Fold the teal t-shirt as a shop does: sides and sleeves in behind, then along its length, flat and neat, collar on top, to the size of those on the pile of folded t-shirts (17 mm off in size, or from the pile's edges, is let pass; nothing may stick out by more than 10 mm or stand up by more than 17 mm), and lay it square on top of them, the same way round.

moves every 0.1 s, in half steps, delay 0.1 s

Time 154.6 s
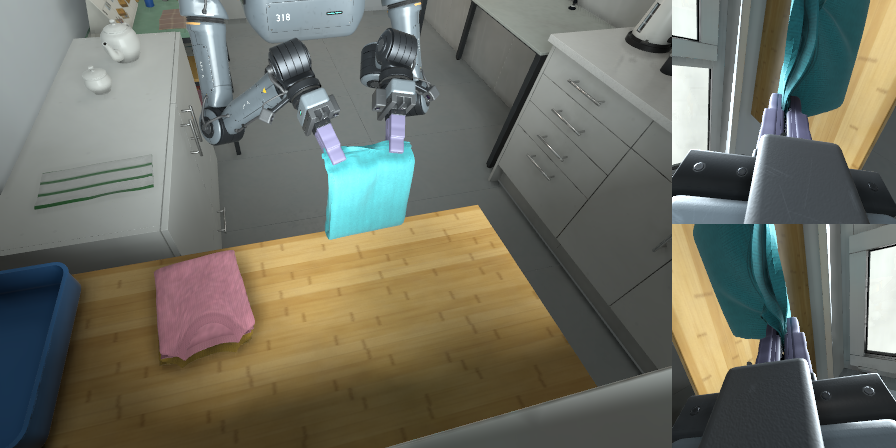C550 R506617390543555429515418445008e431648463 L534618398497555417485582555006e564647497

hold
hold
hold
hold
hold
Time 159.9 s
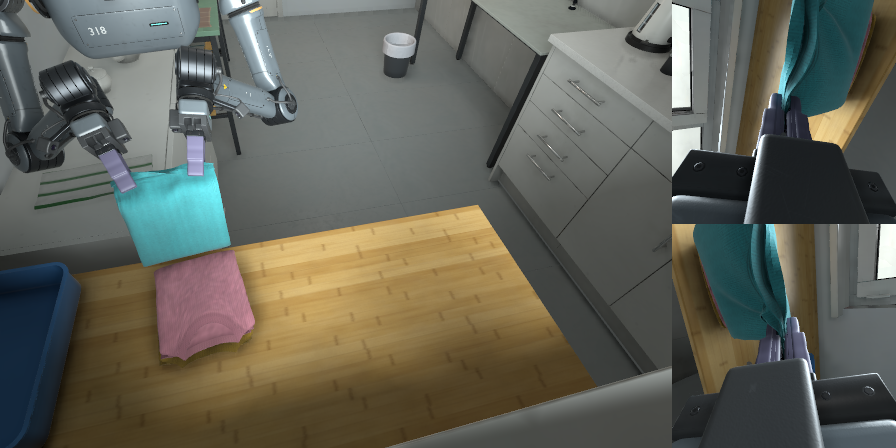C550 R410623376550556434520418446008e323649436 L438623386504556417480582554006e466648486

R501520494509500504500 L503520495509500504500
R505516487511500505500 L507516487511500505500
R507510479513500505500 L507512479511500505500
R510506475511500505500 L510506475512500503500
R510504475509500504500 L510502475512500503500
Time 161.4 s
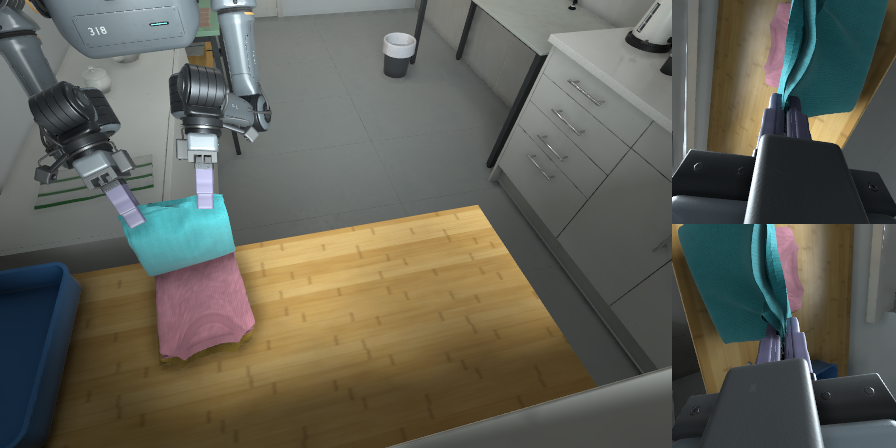C550 R416630361544575450526436428008e347646437 L443630371498574433474564572006e449645472

R503506488506500501500 L505506487506500501500
R505504487506500501500 L505506489506500501500
R505504487504500501500 L503504488
R503506488503500503500 L505504489504500501500
R502504490503500503500 L504504491504500501500
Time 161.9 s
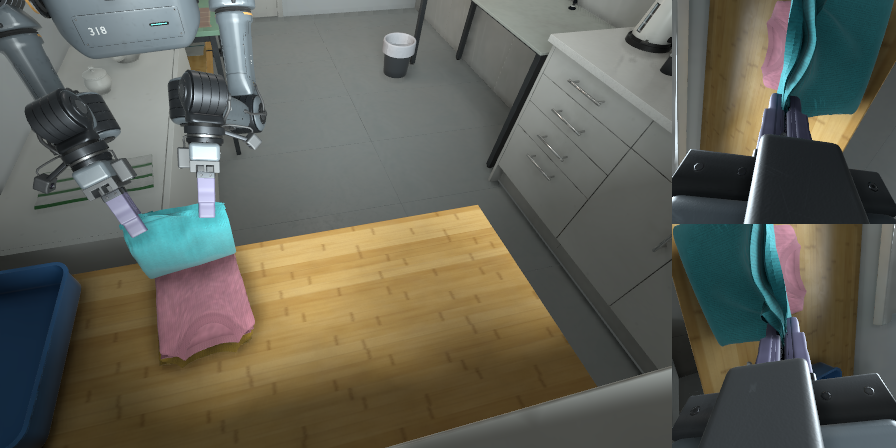C550 R417631357543577453527440425008e351644436 L444631367497577436473561575006e446643468

R501502494 L501502494
L500502498502500500500
hold
hold
hold
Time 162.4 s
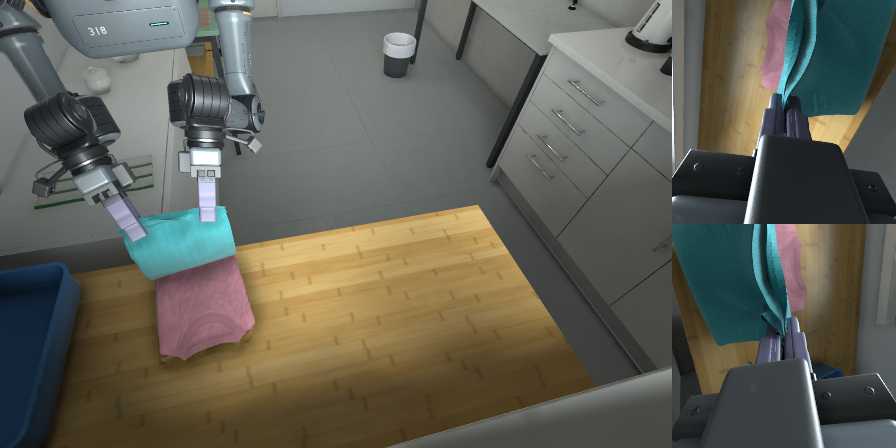C550 R417632356542578454528441424008e352643436 L445632366496579438473559576006e445642467

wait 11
R503502495504500501500 L501502494502500500500
R504506491 L502504490503500503500
R505506487504500501500 L505506487503500503500
R503508486506500501500 L505508487504500501500
R503510484505500503500 L505510485506500501500
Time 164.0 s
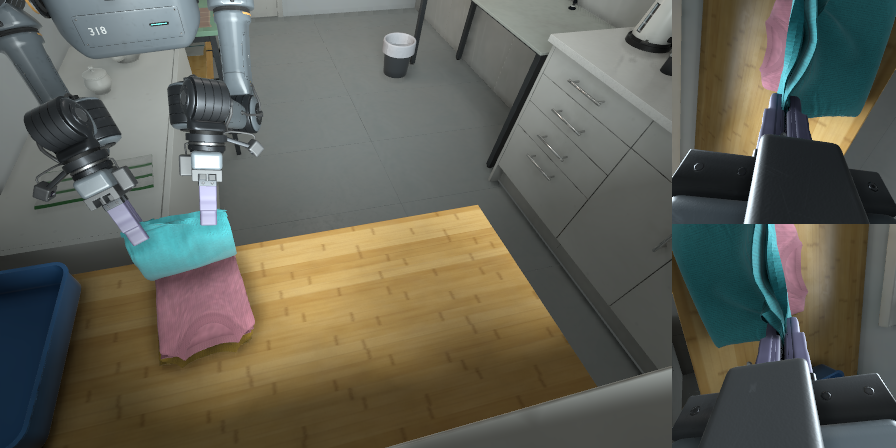C550 R418633354542580456528443423008e354642435 L446633364495580440472557577006e444642465

R506510483505500503500 L506510483506500501500
R506512481508500502500 L506512481508500502500
R507516479508500502500 L509514479507500504500
R509516477507500504500 L507516477507500504500
R509518477509500504500 L507520477510500502500
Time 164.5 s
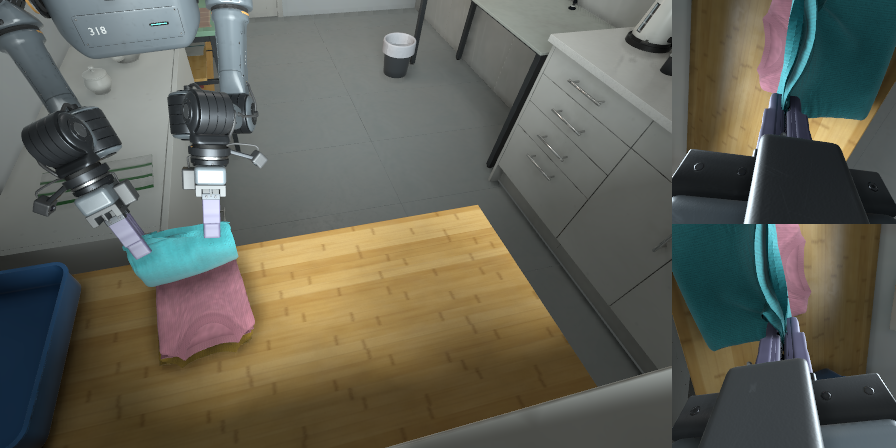C550 R420636349540583461529448419008e359639433 L447636359494583445471552581006e441638461

R508520475509500504500 L510520474510500502500
R508522473509500504500 L510522474509500504500
R508524471509502504500 L508524473509500504500
R508526471510500502500 L508526473509498504500
R510528474510500502500 L510528474510498502500
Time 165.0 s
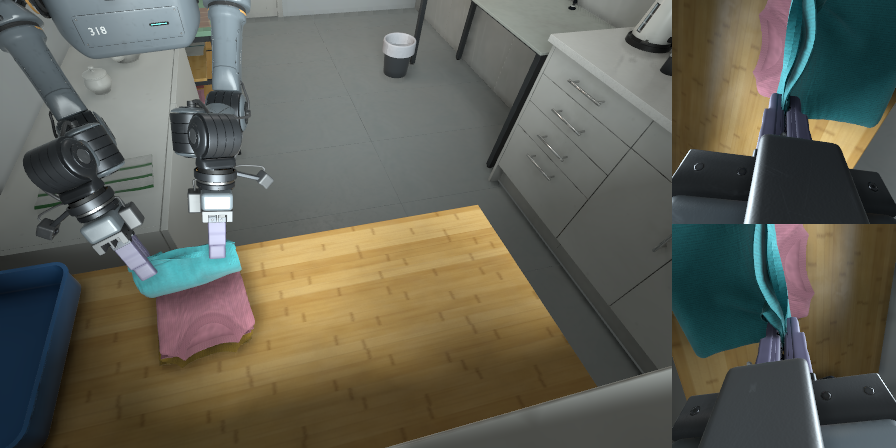C550 R422642342537588469531457415008e364633429 L450642352491587452470543585006e438632455

R508530475511500505500 L510528474512500503500
R508528475511500505500 L510528475511500505500e495462468
R508526475509500504500 L507526477509500504500
R507526479509500504500 L505526479510500502500
R504526480509500504500 L506526481510500502500
